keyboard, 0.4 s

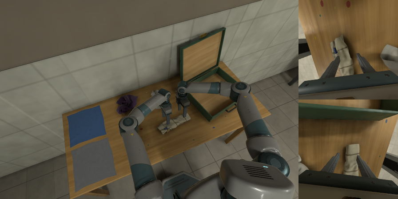R 216 1114 587, 9 97 -23, 35 -25 -90, 69. L 87 1116 530, 9 97 -24, -35 25 90, 69. Base. Camera 1168, -3 84 54, 100 4 0

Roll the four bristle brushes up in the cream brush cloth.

R> d1 f16 s2 x6 L> d1 f15 s2 x6
